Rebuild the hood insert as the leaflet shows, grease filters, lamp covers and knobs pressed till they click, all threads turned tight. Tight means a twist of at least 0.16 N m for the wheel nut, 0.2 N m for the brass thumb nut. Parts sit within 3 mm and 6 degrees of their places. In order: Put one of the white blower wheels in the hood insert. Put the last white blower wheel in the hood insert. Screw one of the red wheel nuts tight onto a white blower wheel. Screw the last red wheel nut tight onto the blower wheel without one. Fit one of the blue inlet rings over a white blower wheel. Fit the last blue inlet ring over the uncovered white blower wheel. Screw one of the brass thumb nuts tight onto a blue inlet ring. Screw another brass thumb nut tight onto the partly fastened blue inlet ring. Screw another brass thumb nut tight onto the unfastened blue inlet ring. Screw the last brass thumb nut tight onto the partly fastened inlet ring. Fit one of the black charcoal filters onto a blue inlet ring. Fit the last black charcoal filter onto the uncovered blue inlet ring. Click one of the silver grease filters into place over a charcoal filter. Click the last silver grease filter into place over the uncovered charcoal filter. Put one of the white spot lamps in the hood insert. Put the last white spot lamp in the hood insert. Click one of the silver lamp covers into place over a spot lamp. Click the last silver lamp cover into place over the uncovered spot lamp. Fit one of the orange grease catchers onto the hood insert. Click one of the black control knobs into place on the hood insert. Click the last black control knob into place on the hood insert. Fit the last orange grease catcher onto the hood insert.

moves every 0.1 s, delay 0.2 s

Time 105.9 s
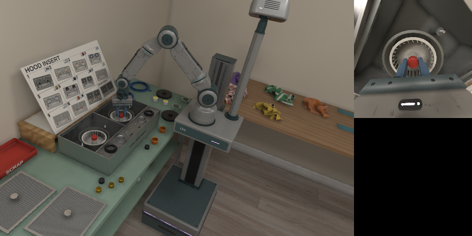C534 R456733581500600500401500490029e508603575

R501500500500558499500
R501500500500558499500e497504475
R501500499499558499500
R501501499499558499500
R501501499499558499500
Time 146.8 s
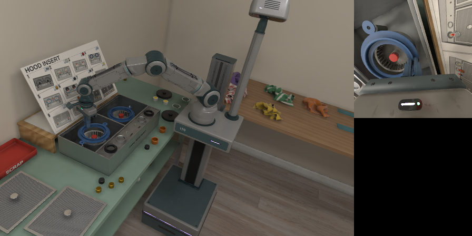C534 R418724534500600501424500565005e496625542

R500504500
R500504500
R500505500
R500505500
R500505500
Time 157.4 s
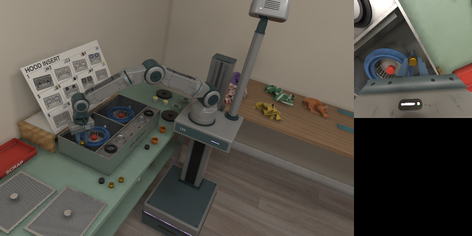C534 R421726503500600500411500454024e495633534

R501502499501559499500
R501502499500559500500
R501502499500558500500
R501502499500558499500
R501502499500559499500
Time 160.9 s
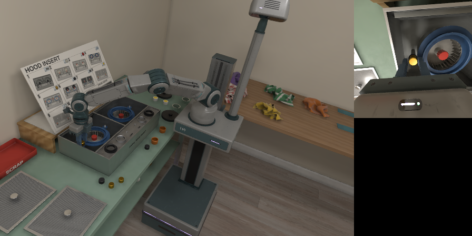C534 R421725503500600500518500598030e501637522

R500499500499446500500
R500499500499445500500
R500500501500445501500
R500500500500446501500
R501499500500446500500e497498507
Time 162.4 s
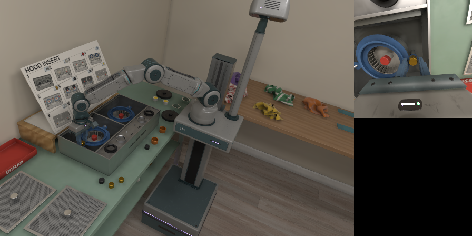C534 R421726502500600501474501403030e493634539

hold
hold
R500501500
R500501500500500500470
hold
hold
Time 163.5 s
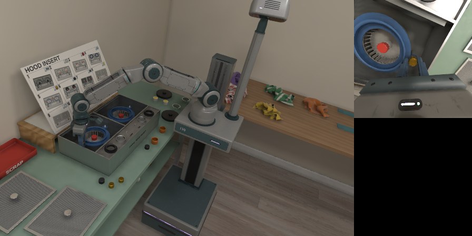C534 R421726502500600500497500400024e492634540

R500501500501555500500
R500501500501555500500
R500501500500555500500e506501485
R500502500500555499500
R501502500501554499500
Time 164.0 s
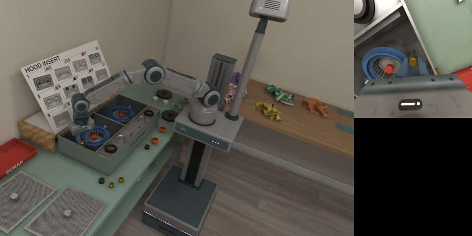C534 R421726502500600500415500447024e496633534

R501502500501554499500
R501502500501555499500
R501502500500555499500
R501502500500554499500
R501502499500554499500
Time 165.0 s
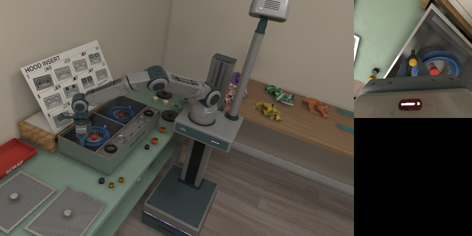C534 R420726503500600500492500600024e500637523

R502502499500555499500
R502502499501555499500
R502502499501554499500
R502502499501554499500
R501502498500554499500
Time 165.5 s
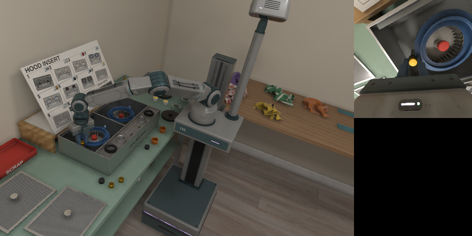C534 R420726503500600500574500567024e503639518

R501503498500554499500
R501503498500555499500
R501503498500551499500
R501503498500532499500
R501503498500511499510
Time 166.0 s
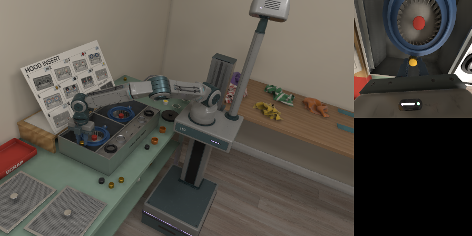C534 R420726503500600500593500463024e504643514

R501503498500502499506
R501501499500496500500
R501496501500477500500e501497501
R500494500500457500500e498494505
R500496500499447500500e497492507
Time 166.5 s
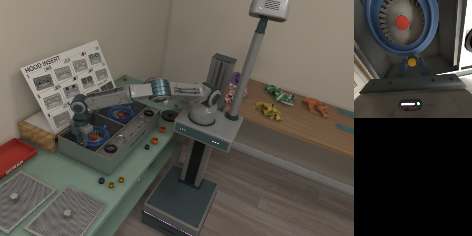C534 R421727502500600500587500451030e505643514

R500498501499445500500
R500500500500445500500
R500500499500445501500
R500500500500446500500
R500499501500446500500
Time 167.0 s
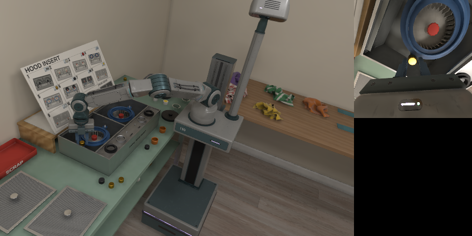C534 R421725502500600500589500546030e503639518

R499499501499446500500
R500500500499445500500
R500500500500445500500
R500500500500446500500
R500499500500446500500e497497507
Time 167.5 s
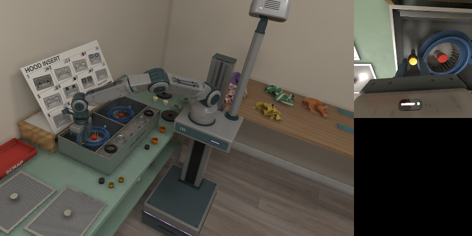C534 R421725503500600500507500600030e501636523

R500499500500445500500
R500500500500445500500
R500500501499446500500
R500500501499446500500
R500500500500446501500
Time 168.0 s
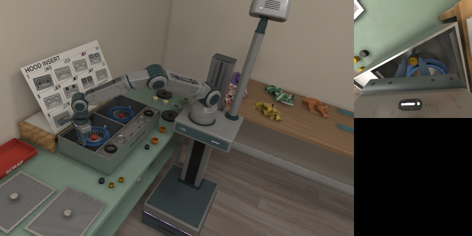C534 R421725502500600501419500558030e498634528

R500500500500446501500
R500499500500445500500
R500499500500445500500
R500500500500446500500
R501500500499446500500
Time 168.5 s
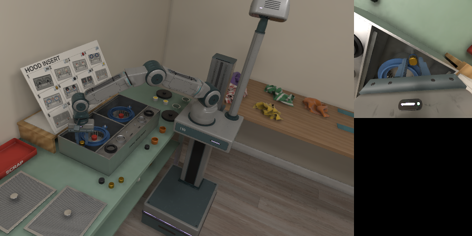C534 R421725503500600501408500461030e495633534

R500501501499446500500
R500502501500446500500
R500504500500449500500
R500503499500468500500
R499501500500488500500
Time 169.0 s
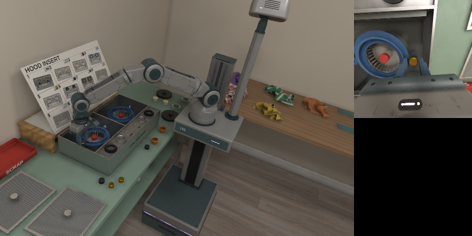C534 R421726503500600501483501401030e492634540

R500501500
hold
hold
R500501500499501500470
hold
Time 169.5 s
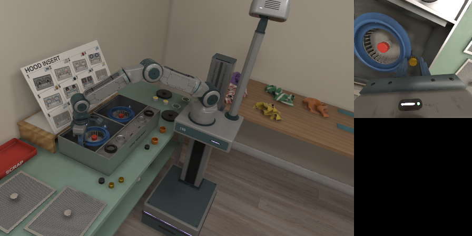C534 R421726502500600501503501400030e492634541

hold
hold
R500501500500504500500
R500501500500523500500e504499491
R500501500500543500500
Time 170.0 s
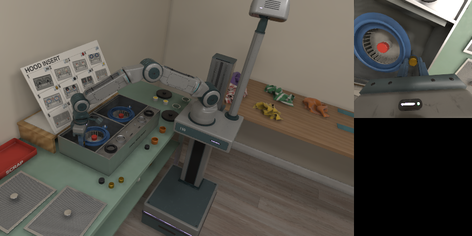C534 R421726502500600500502500400024e492634541

R500501500501553500500
R500501500501555500500
R500501500501555500500
R500501500501555500500
R500501500501555499500
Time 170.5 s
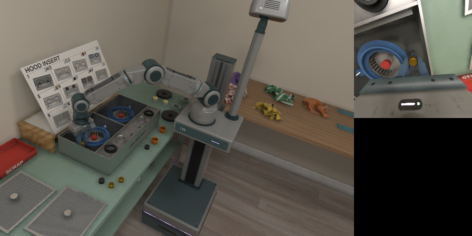C534 R421726502500600500435500424024e495633536

R501502500500555499500
R501502500500555499500
R501502500501554499500
R501502500501554499500
R501502499500555499500
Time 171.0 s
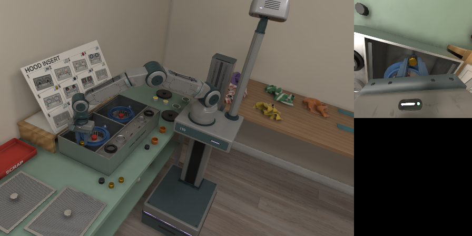C534 R421726503500600500403500526024e498634529

R501502499500555499500
R501502499500554499500
R501502499500554499500e506506487
R501502499500555499500
R501502499500555499500
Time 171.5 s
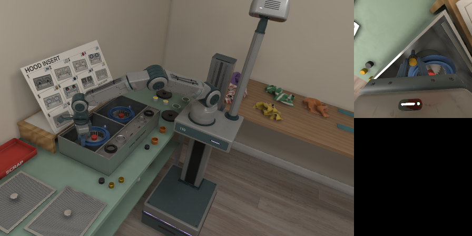C534 R420726503500600500471500596024e500636523

R501502499501554499500
R501502499501554500500
R501502499500555500500
R501502499500555500500
R502502498500554499500
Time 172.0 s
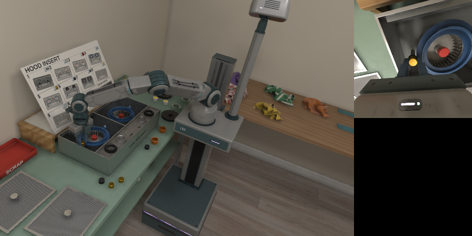C534 R420726503500600500567500574024e502639519

R502502498500554499500
R502502498500554499500e504510490
R501502498500555499500
R501502498500551499500
R501502498500532499500
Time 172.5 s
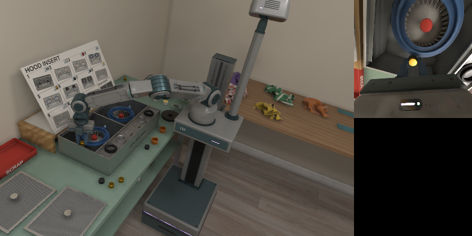C534 R420726503500600500598500482024e505643514

R501502498500511499510
R501502498500501499506
R501502499500500500500
hold
R500499500500496500500
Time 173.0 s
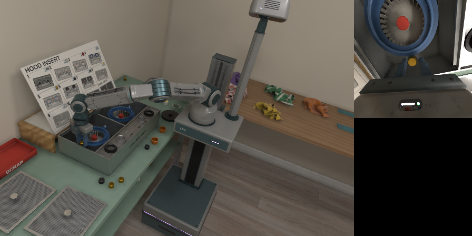C534 R421727502500600500584500446030e505644513

R500497500500475500500
R500495500500454500500
R500496501499444500500
R500498501499442500500
R500500500500442500500
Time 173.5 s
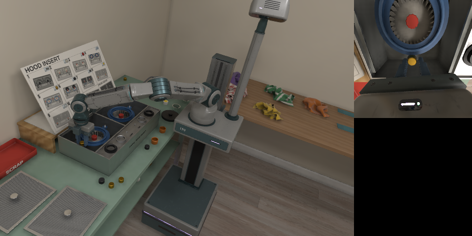C534 R421725502500600500599500489030e504641515

R500499500500442500500e497496506
R500500500500442500500
R500500500500442500500
R500499500499442500500
R500499500499442500500
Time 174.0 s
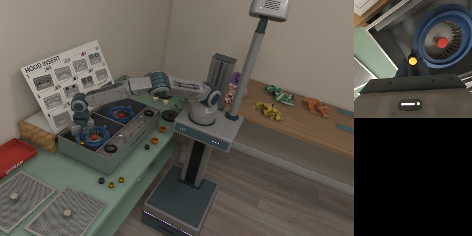C534 R421726502500600501556499583030e502638520

R500500501500443501500
R500500500500442501500
R500499500500442500500
R500500500500442500500
R500500501500442500500
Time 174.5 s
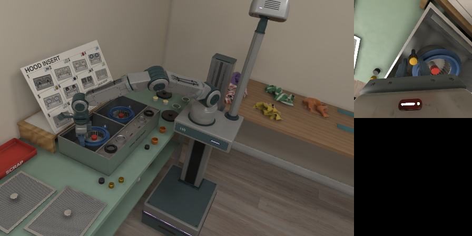C534 R421725502500600500453500588030e499635526

R500499501500442500500
R500499500499442500500e496498509
R500500500500442500500
R500503500500443500500
R500504500500447500500
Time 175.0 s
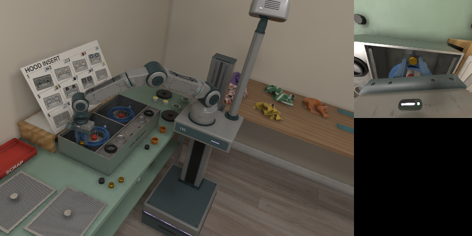C534 R421725503500600500400500500030e497633531

R500503501500466500500
hold
hold
R500500500499500500500
hold
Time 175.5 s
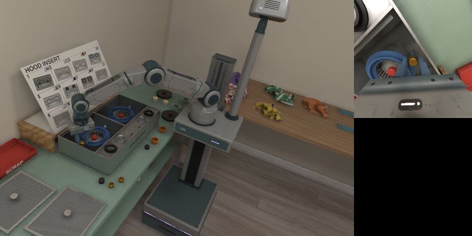C534 R421726503500600501419501441030e495634534

R500500500500500500500
R500500500500500500470
hold
hold
hold
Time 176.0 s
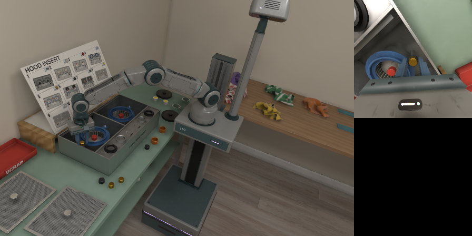C534 R421726503500600500419500441025e495634534

R500500500500504500500
R500500500500524500500
R500500500501546500500
R501500500501556500500
R501500500501558500500
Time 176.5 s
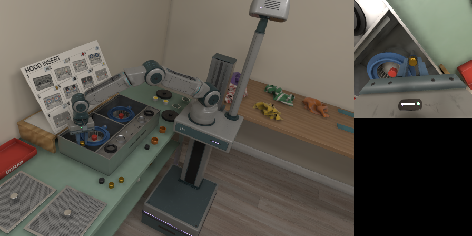C534 R421727503500600500407500463024e496634532

R501500500500558499500
R501500500500558499500
R501500500500558499500
R501500499500558499500
R501500499501558499500
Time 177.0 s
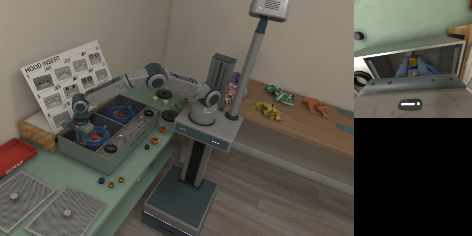C534 R421726503500600500423500564024e499635527

R501500499500558499500e506507486
R501500499500558500500
R501501499500558500500
R501501499500558499500
R501501499500556499500
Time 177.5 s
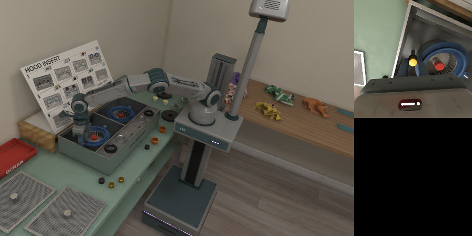C534 R420726503500600500521500598024e502638520

R501501499501547499500
R501501499501537500500
R501501499500529500500
R501501498500523500500
R501501498500518500500
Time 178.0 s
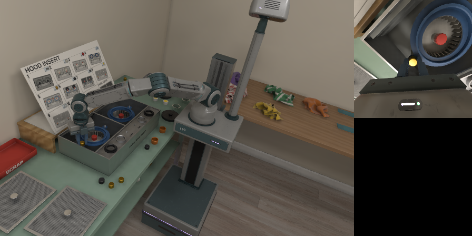C534 R420726503500600501588500547024e503640517

R501501498500514499500
R501501499499509499500
hold
R501501499500501500500
hold
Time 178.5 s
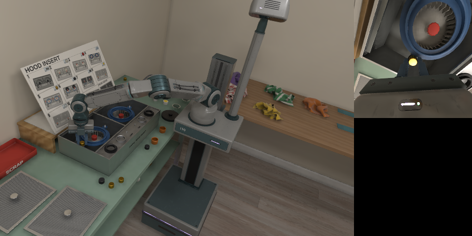C534 R421726503500600500597500523024e503641516

R501501499500501500500
R501501499500508500500
R501501499500514500500
R501501500500510499500
R501501500500504499500
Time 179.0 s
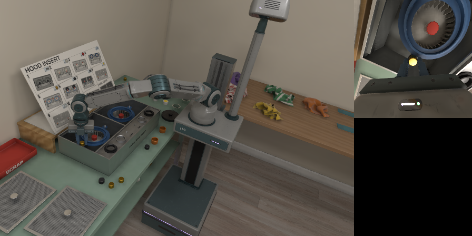C534 R421726503500600501598500518024e504641516

hold
hold
R501501501500508500500
R501501501500514500500
R501501501500511499500
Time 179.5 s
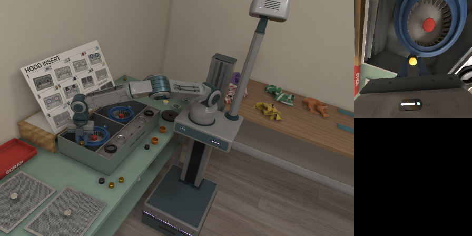C534 R421726502500600500600500508024e504642515

hold
hold
R502501501500508500500
R502501501500514500500
R502501501500511499500
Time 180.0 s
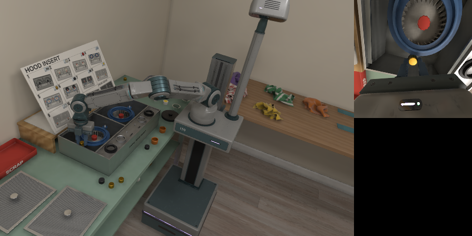C534 R420726502500600500600500494024e504642515

hold
hold
R500500500500500500500
hold
hold
hold
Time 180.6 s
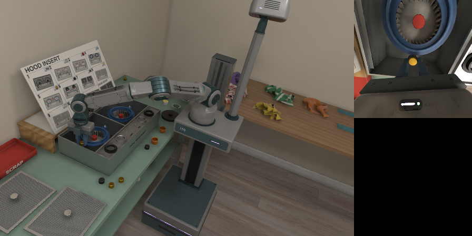C534 R420726502500600500598500482024e504642515

R500500500500500500510
R501500500500500500507
hold
R500499500
hold
R500493501
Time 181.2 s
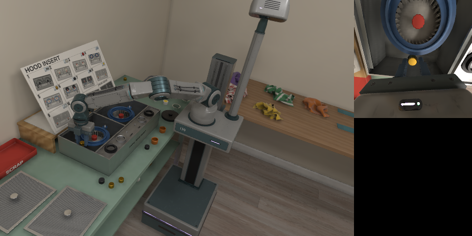C534 R421726502500600500598500482031e504642515

R502485500501500500500
R507478493501496500500
R514477484500489500513
R524480475500478500500
R532485468500467500500
